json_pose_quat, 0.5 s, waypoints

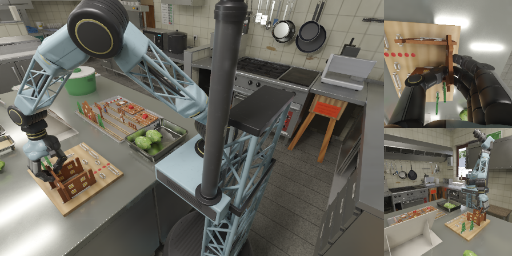R 542 484 158, -4 8 -100, -3 100 8, 3, tips 0 -11 174, 30 15 179, 0 15 179, -30 15 179. Base. Camera -263 559 794, 51 -64 -57, -77 -64 3
{"arm": {"position": [0.542, 0.484, 0.158], "rotation": [0.017, 0.016, -0.999, -0.040], "gripper": 0.003, "thumb": [0.000, -0.011, 0.174], "index": [0.030, 0.015, 0.179], "middle": [0.000, 0.015, 0.179], "ring": [-0.030, 0.015, 0.179]}, "base": [0.000, 0.000, 0.000]}

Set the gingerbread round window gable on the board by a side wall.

{"arm": {"position": [0.542, 0.483, 0.143], "rotation": [0.014, 0.013, -0.999, -0.035], "gripper": 0.000, "thumb": [0.000, -0.003, 0.171], "index": [0.030, 0.008, 0.176], "middle": [0.000, 0.009, 0.176], "ring": [-0.030, 0.009, 0.176]}}
